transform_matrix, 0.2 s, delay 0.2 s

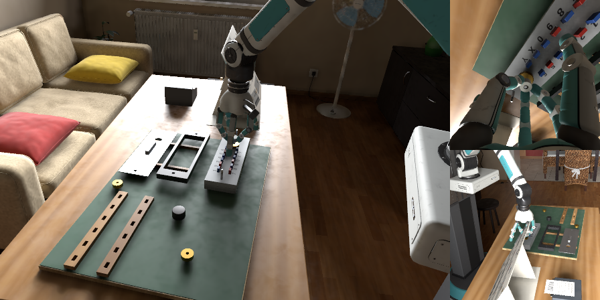R 597 -223 76, 0 0 -100, 99 -11 0, 16, tips 0 -15 147, 89 -29 145, 10 15 147, -9 13 146, -90 -29 145. Base. Camera 300 638 591, 30 -79 -53, -92 -38 5
matrix: 0.108 0.994 -0.005 0.597 0.994 -0.108 0.000 -0.223 -0.001 -0.005 -1.000 0.076; gripper: 0.016; thumb: 0.000 -0.015 0.147; index: 0.089 -0.029 0.145; middle: 0.010 0.015 0.147; ring: -0.009 0.013 0.146; little: -0.090 -0.029 0.145
base: 0.000 0.000 0.000

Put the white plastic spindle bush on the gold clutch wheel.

matrix: 0.108 0.994 -0.005 0.597 0.994 -0.108 0.000 -0.223 0.000 -0.005 -1.000 0.067; gripper: 0.019; thumb: 0.000 -0.017 0.148; index: 0.089 -0.029 0.146; middle: 0.012 0.016 0.147; ring: -0.009 0.014 0.146; little: -0.089 -0.029 0.145
